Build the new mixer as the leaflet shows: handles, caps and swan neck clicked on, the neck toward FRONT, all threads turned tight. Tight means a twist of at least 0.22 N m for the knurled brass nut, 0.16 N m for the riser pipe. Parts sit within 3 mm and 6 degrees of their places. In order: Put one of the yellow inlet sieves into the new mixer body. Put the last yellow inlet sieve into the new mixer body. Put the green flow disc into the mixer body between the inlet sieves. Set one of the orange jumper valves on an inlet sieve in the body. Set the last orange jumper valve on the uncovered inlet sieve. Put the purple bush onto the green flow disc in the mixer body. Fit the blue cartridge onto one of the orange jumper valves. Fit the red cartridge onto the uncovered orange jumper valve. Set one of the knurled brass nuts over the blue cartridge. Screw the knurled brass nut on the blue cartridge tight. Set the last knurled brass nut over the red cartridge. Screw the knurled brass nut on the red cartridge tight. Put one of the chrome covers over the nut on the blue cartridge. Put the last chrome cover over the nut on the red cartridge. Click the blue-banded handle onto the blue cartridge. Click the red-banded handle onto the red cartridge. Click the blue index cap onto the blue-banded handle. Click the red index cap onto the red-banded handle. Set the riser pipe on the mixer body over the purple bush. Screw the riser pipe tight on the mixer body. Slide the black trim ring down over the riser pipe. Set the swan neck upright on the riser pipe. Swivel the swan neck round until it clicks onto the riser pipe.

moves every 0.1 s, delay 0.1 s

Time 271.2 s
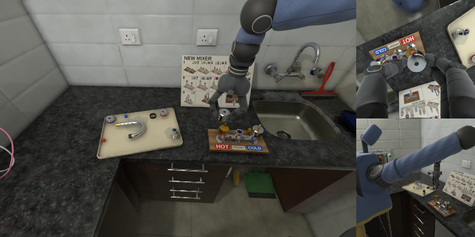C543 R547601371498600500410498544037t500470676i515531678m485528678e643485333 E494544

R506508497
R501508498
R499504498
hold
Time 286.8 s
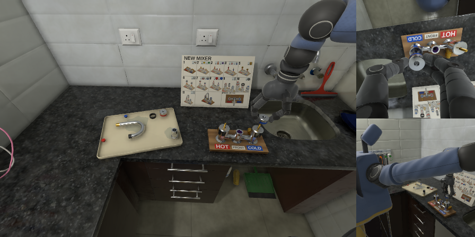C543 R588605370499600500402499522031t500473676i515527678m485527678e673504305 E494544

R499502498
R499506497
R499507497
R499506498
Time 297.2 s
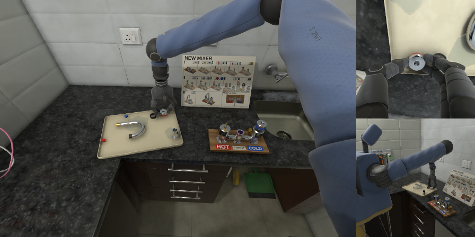C543 R476639417500600500402500480031t500473676i515527678m485526678e565505376 E494544

R500493499
R502487497
R510481492
R520478486500501501500
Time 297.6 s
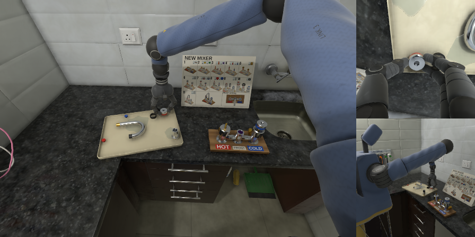C543 R478635416500600500402500480031t500473676i515527678m485526678e568503374 E494544

R533475478e539483488
R543476472500502500500e546481484
R547475468e551482481
R549474467500502500500e554485478
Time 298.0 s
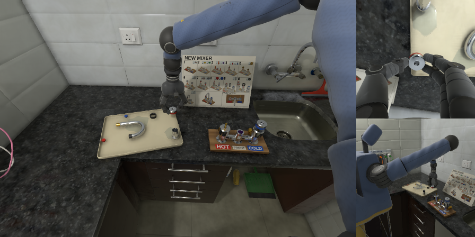C543 R493626407499600501402499482031t500473676i515527678m485526678e582496370 E494544

R549474467e555486475
R550474467499502500500e554487472
R550474467e554488469
R551474466499502499500e554491466
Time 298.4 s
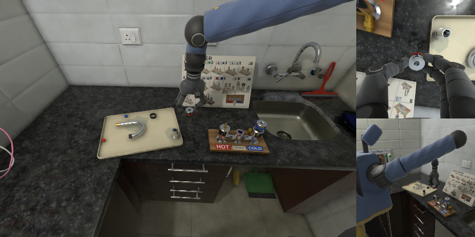C543 R514616394498600502401498485031t500473676i515527678m485526678e607489359 E494544

R550474466499502499500e553493464
R549474467499502499500e552494461
R547476469499502499500e548497461
R543479471499502499500e544501462
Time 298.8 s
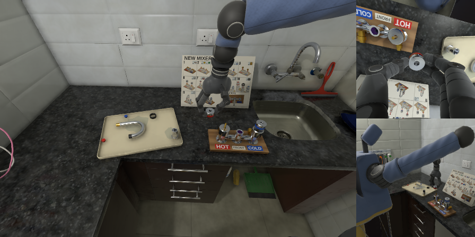C543 R539604379498600502401498488031t500473676i515527678m485526678e636485339 E494544

R533486477e534504471
R524494484e525506480
R514503491499501499500e514507490
R506509495e507508498
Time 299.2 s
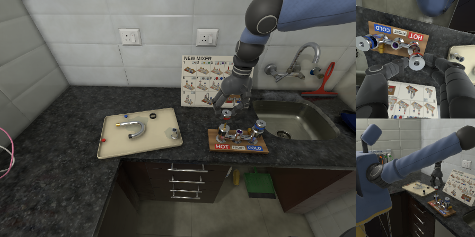C543 R550602372498600501401498489031t500473676i515527678m485526678e647486330 E494544

R501508497e503507502
R500505498e502505501
hold
hold
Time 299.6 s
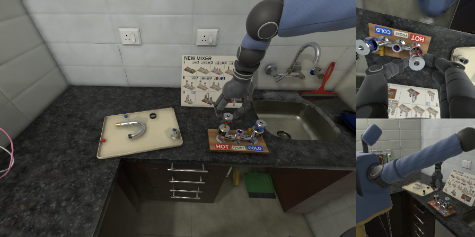C543 R551605371498600501401498490031t500473676i515527678m485526678e647488330 E494544

hold
hold
hold
hold
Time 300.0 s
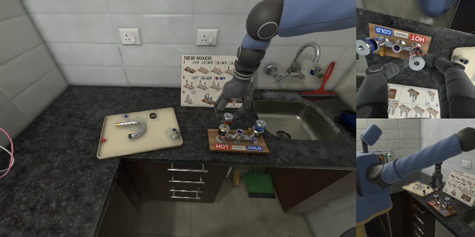C543 R551604371498600501401498490031t500473676i515527678m485526678e647488330 E494544

hold
hold
hold
R499502498
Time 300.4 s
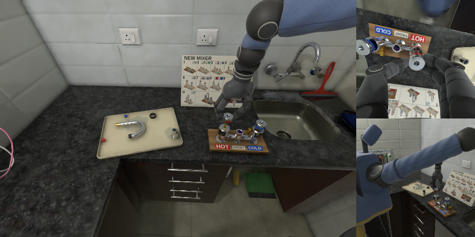C543 R551604371498600501401498490031t500473676i515527678m485526678e647488330 E494544

R499506498
R499507499
R499506499
R499505499
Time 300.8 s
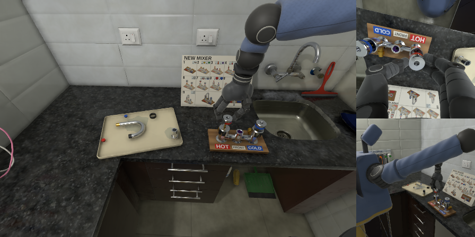C543 R551607371498600501401499490031t500473676i515527678m485526678e647489331 E494544

R499504499
hold
R499500498
hold
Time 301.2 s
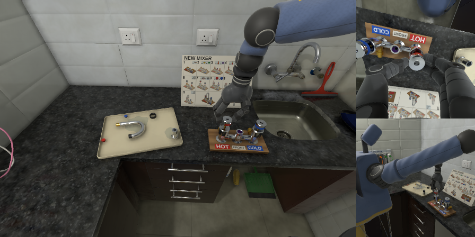C543 R551609371498600501401498490031t500473676i515527678m485526678e647490332 E494544

hold
R499503499t500521493i500481494m500482494
R499507499t500531486i500473490m500474490
R499508499t500533485i500472489m500473489
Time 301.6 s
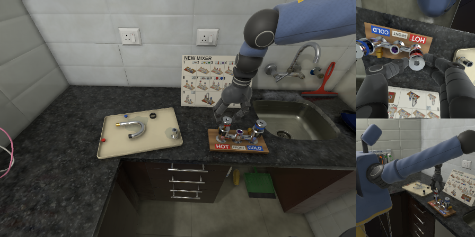C543 R551611371498600501401498490030t500474676i515527678m485526678e647491333 E494544

R499507499t500533485i500471489m500472489
R499507498e501504502
R499509498e501504502
R499511498
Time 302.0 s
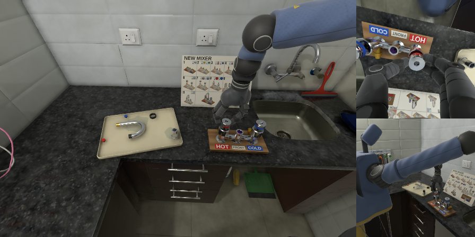C543 R551613371498600501401498490030t500474676i515527677m485525677e647492333 E494544

R500513498t500534484i500473490m500474490
R500513498
R500512498
hold
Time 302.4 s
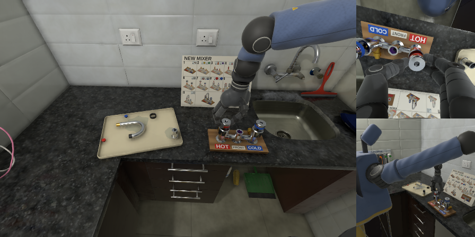C543 R551614372498600501401498490029t500474675i515527677m485525677e647492334 E494544

hold
R500507498
R500503498
R499499498
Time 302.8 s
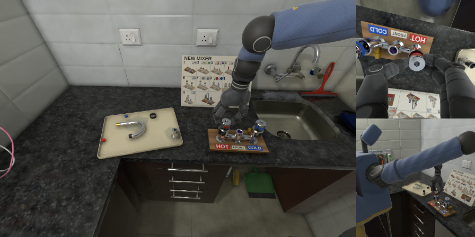C543 R551613372498600501401498490029t500474675i515527677m485525677e647492334 E494544

R499496497
R499495497
hold
hold
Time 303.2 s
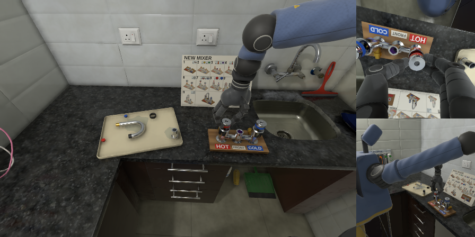C543 R551613371498600501401498490030t500474675i515527677m485526677e647492333 E494544

R499496498t500518494i500486496m500486496
Rt500501500i500499500m500499500
Rt500499500i500501500m500501500
Rt500498500i500503500m500502500
